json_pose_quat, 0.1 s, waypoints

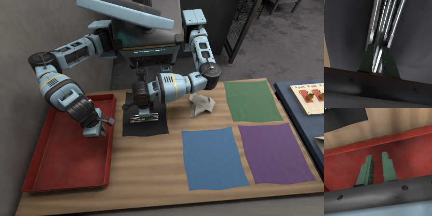R 581 -242 954, 0 -1 -100, 100 -1 0, 17. L 479 -49 877, 1 -1 -100, -100 0 -1, 17. Base. Camera 862 28 1597, -51 1 -86, 8 100 -4
{"right": {"position": [0.581, -0.242, 0.954], "rotation": [0.003, 0.711, 0.704, -0.001], "gripper": 0.017}, "left": {"position": [0.479, -0.049, 0.877], "rotation": [0.001, -0.708, 0.706, -0.006], "gripper": 0.017}, "base": [0.000, 0.000, 0.000]}

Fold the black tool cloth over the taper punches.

{"right": {"rotation": [0.004, 0.713, 0.701, -0.001], "gripper": 0.018}, "left": {"rotation": [0.000, -0.709, 0.705, -0.004]}}
